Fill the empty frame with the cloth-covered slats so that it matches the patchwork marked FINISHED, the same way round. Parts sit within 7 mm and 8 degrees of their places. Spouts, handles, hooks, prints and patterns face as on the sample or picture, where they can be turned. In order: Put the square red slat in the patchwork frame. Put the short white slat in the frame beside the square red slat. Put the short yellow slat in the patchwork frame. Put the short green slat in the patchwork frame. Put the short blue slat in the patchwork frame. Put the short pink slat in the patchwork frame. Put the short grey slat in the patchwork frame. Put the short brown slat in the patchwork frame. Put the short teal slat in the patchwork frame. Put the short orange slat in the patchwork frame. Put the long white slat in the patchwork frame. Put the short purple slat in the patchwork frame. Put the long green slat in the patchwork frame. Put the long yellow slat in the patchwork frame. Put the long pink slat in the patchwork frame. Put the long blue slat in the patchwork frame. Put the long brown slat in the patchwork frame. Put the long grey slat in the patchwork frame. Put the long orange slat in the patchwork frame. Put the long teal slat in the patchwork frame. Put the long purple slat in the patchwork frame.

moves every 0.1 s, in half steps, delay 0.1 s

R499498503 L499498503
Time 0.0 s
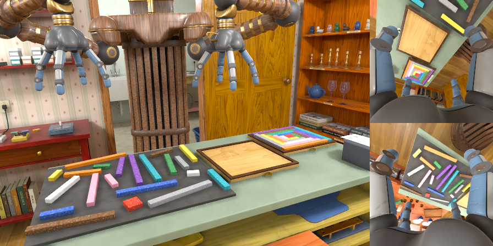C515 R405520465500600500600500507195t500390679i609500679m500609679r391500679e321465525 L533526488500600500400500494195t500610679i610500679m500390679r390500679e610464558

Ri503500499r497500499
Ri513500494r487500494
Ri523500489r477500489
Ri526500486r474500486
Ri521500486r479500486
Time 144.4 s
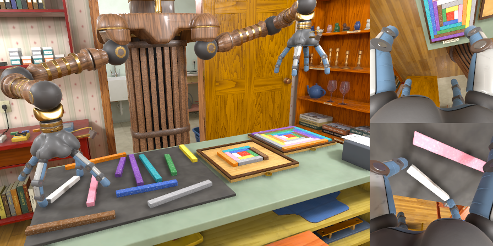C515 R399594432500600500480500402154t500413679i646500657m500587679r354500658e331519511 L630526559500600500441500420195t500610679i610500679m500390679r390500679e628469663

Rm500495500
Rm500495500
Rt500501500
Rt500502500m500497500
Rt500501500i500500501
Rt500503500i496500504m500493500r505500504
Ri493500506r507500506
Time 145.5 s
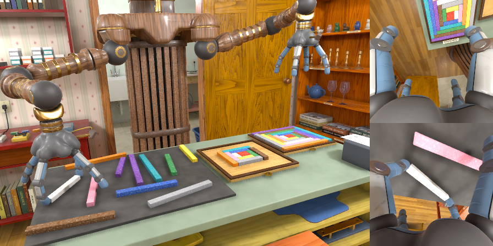C515 R399593432500600500480500402140t500418679i638500664m500578679r363500665e331517511 L630526559500600500441500420195t500610679i610500679m500390679r390500679e628469663

R499470503i492500505r507500505
R505464504498498501500
R516462506500494500500
R534468508500488500500
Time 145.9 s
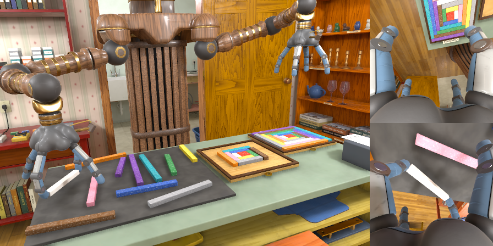C515 R399587432500600500480500402140t500419679i628500670m500578679r371500671e330515511 L630526559500600500441500420195t500610679i610500679m500390679r390500679e628469663

R550476510500480500500e524482472
R567484513500472500500
R582490517500468500500
R591496521500464500500
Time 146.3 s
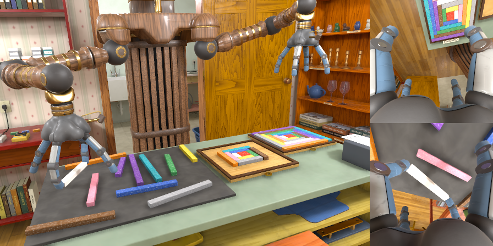C515 R410582434500600500495500400140t500419679i628500671m500578679r372500671e334511506 L630526559500600500441500420195t500610679i610500679m500390679r390500679e628469663

R596498520500464500500e550498456
R596498520502464499500e555490453
R596498520502464499500
R598498521500464500500
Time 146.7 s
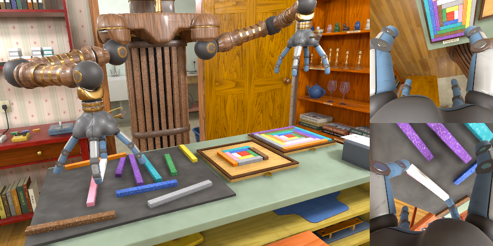C515 R431582438500600500522500402140t500419679i628500671m500578679r372500671e345510497 L630526559500600500441500420195t500610679i610500679m500390679r390500679e628469663

R597496519499464498500
R596498520499464498500e570500460
R594500521499464498500e571494462
R596500520501462497500e578496462
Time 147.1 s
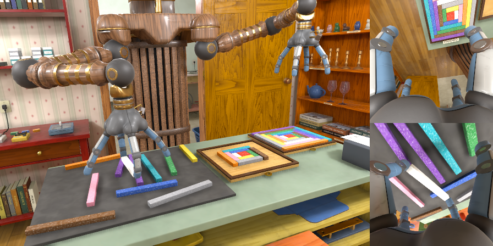C515 R453581442500600500548500412140t500419679i628500671m500578679r372500671e359511488 L631526559500600500441500420195t500610679i610500679m500390679r390500679e628469663

R596498520501462497500e582500464
R596496520499464498500e584500467
R596498520499464498500e586500471
R596498520499464498500e589500474
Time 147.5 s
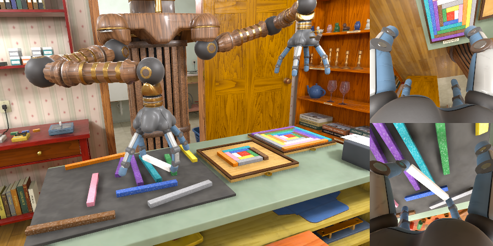C515 R474581446500600500571500429140t500419679i628500671m500578679r372500671e375510481 L631526559500600500441500420195t500610679i610500679m500390679r390500679e628469663

R594498521499464498500e586496478
R594498521499464498500e589494481
R594498518499464498500
R596498520499464498500
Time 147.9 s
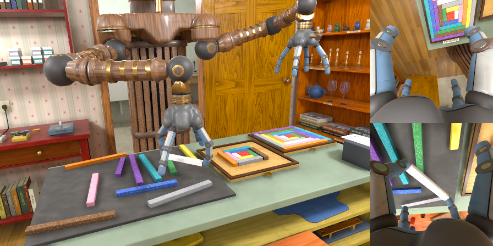C515 R496582451500600500588500452140t500419679i628500671m500578679r372500671e394508476 L631526559500600500441500420195t500610679i610500679m500390679r390500679e628469663

R594498521499464498500
R594498521499464498500e597494497
R596500520499464498500e598490502
R593502520499464498500
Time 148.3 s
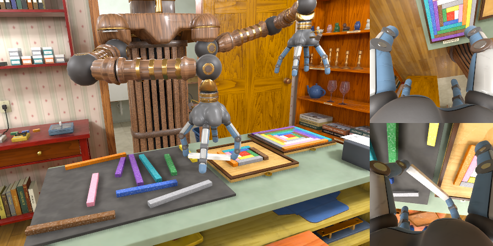C515 R517582455500600500598500478140t500419679i628500671m500578679r372500671e414508474 L631526559500600500441500420195t500610679i610500679m500390679r390500679e628469663

R588504520499464498500
R583506519499464498500
R574508517499464498500e582502517
R562510514499466498500e572496517
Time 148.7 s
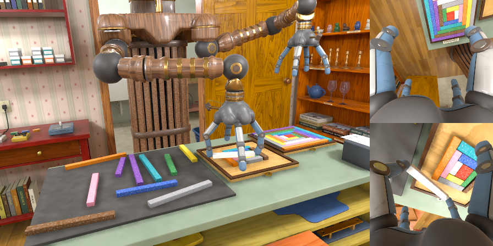C515 R538583459500600501600500506140t500419679i628500671m500578679r372500671e434508477 L631526559500600500441500420195t500610679i610500679m500390679r390500679e628469663

R551510511499470498500
R540510509499476498500
R529506507499480498500
R519504507499486498500
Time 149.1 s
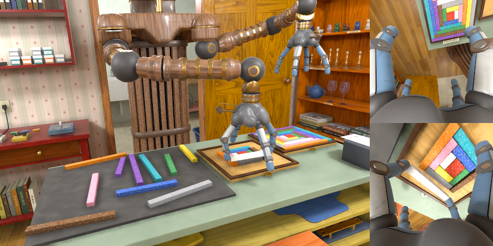C515 R550585461499600501596500529140t500419679i628500671m500578679r372500671e447508480 L631526559500600500441500420195t500610679i610500679m500390679r390500679e628469663

R511502505499494498500
R504500502499498498500
hold
R498498501
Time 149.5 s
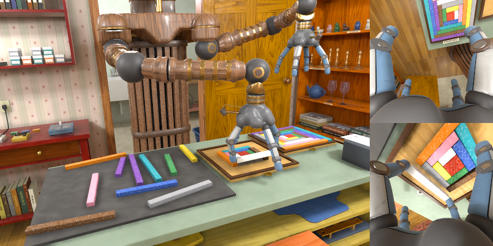C515 R553586462500600500593500535140t500419679i628500671m500578679r372500671e450509481 L631526559500600500441500420195t500610679i610500679m500390679r390500679e628469663

hold
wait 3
R496496501
hold
hold
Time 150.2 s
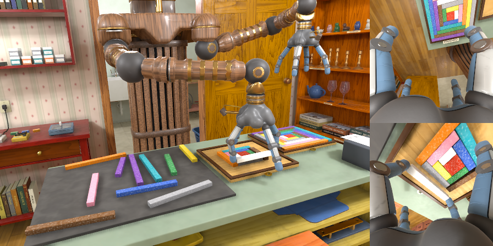C515 R553586462500600500594500535140t500419679i628500671m500578679r372500671e450509481 L631526559500600500441500420195t500610679i610500679m500390679r390500679e628469663

R497498502
hold
R497500502
R498508504
R499516506
R499518506
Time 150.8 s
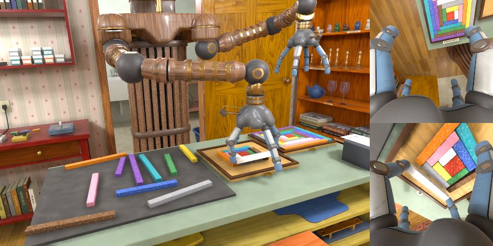C515 R553588462500600500594500535140t500419679i628500671m500578679r372500671e450509481 L631526559500600500441500420195t500610679i610500679m500390679r390500679e628469663

R499518503
R497514502
R496510505
R496504505
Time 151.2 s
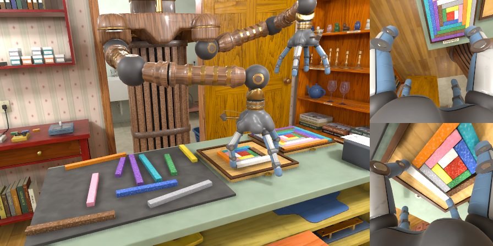C515 R553592463500600500594500535140t500419679i628500671m500578679r372500671e451512482 L631526559500600500441500420195t500610679i610500679m500390679r390500679e628469663

R496502505
hold
R497500502498500501500
hold
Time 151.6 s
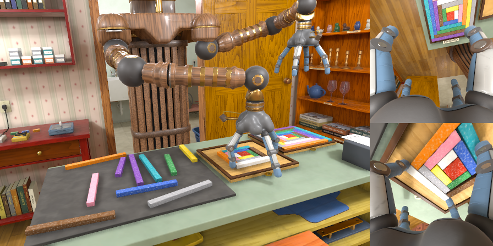C515 R553592463500600501594500535140t500419679i628500671m500578679r372500671e450513482 L631526559500600500441500420195t500610679i610500679m500390679r390500679e628469663

hold
Rt500503500m500496500
R496500501t500499500m500500501
R496502501m500501500
Rt500498500m500501500
